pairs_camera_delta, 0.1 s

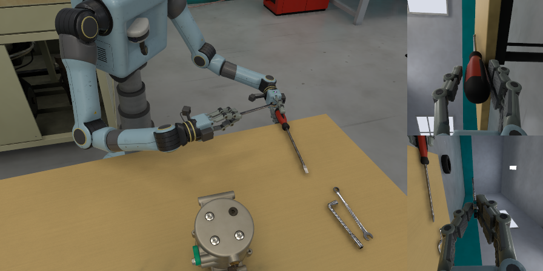R 102 -61 1045, 90 -31 30, -3 -74 -67, 5. L 309 -75 1325, 10 67 -74, -2 74 67, 41. Camera 824, 1 -76 -65

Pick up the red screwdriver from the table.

R: position x=+1 y=+0 z=+0 rotation rx=+0.1 ry=+0.1 rz=-0.1 grip=-5 | L: position x=-1 y=-5 z=+5 rotation rx=-0.1 ry=+0.0 rz=-0.1
